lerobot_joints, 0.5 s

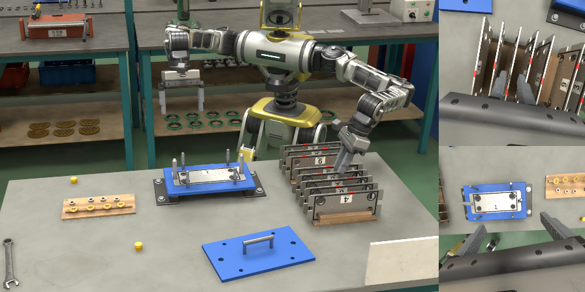R joints 107 13 -91 50 101 -87 -10, 608 -74 265, 22 17 -96, 74 -67 5, 110. L joints 72 68 -60 79 94 -87 -42, 503 415 139, 22 -27 -94, -78 -62 0, 24. Torso joints 404. Base. Camera 2045 847 1002, -78 -43 -45, -48 88 1
{"right_j1.pos": 107.4, "right_j2.pos": 12.8, "right_j3.pos": -90.8, "right_j4.pos": 50.1, "right_j5.pos": 101.0, "right_j6.pos": -87.0, "right_j7.pos": -10.0, "right_grip.pos": 100, "left_j1.pos": 72.3, "left_j2.pos": 67.7, "left_j3.pos": -59.8, "left_j4.pos": 78.7, "left_j5.pos": 94.1, "left_j6.pos": -87.1, "left_j7.pos": -42.2, "left_grip.pos": 21, "t1.pos": 404.4, "forward.pos": 0.0, "left.pos": 0.0, "turn_left.pos": 0.0}

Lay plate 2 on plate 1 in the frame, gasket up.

{"right_j1.pos": 107.3, "right_j2.pos": 12.7, "right_j3.pos": -90.8, "right_j4.pos": 50.0, "right_j5.pos": 101.0, "right_j6.pos": -87.0, "right_j7.pos": -10.0, "right_grip.pos": 100, "left_j1.pos": 70.5, "left_j2.pos": 67.7, "left_j3.pos": -59.4, "left_j4.pos": 78.6, "left_j5.pos": 93.9, "left_j6.pos": -85.8, "left_j7.pos": -42.6, "left_grip.pos": 21, "t1.pos": 404.8, "forward.pos": -0.2, "left.pos": 0.0, "turn_left.pos": 0.0}
